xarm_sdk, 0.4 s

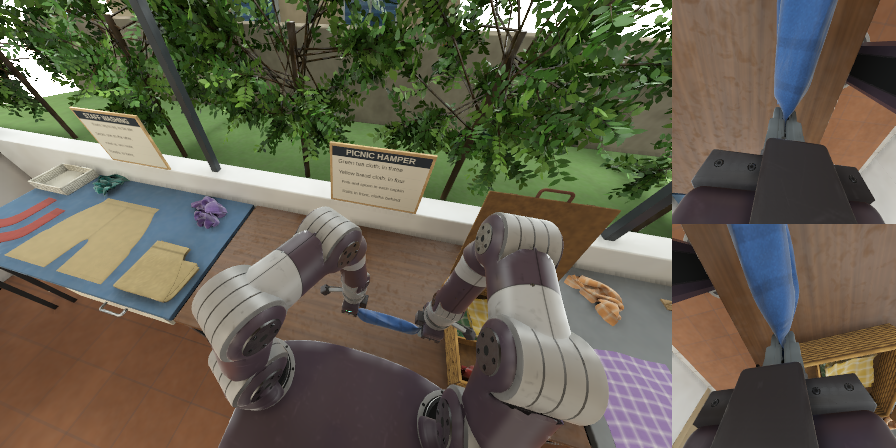R 309 -195 183, 1 -1 -100, 100 -6 1, 7. L 319 46 183, 0 0 -100, -100 4 0, 6. Base. Head 15 48. Camera 18 21 959, 64 17 -74, 26 -97 0
right.set_servo_cartesian([308.8, -194.9, 182.9, 179.4, 0.6, 86.5])
right.set_gripper_position(65)
left.set_servo_cartesian([319.4, 45.7, 183.4, -179.8, -0.2, -92.4])
left.set_gripper_position(57)
base.move(0.0, 0.0, 0.0)
head.move(15.0, 48.1)

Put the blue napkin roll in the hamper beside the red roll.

right.set_servo_cartesian([309.0, -195.6, 182.9, 179.4, 0.5, 86.5])
right.set_gripper_position(58)
left.set_servo_cartesian([319.5, 45.1, 183.6, -179.7, -0.2, -92.4])
left.set_gripper_position(50)
base.move(0.2, -6.6, 0.0)
